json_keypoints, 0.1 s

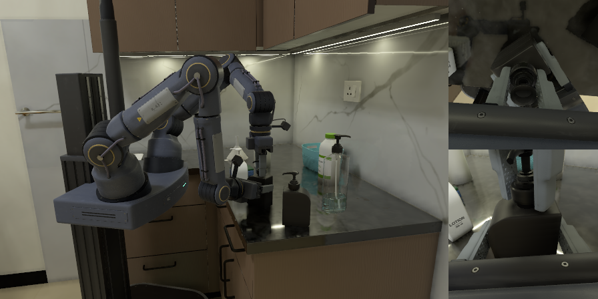R 461 17 68, 45 87 -21, 89 -46 0, 77. L 467 14 119, 0 0 -100, 40 -92 0, 32. Base. Camera 576 -926 411, -23 95 -22, 97 23 -3
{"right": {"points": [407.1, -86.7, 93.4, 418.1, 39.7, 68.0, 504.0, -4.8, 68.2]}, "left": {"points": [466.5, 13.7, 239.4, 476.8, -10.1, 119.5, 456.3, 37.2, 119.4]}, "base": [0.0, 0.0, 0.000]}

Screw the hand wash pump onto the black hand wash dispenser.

{"right": {"points": [407.0, -87.6, 93.0, 421.2, 37.3, 67.6, 501.6, -4.8, 67.7]}, "left": {"points": [468.4, 15.8, 236.8, 467.2, 5.7, 116.8, 469.0, 25.6, 116.8]}, "base": [0.0, -0.1, 0.000]}
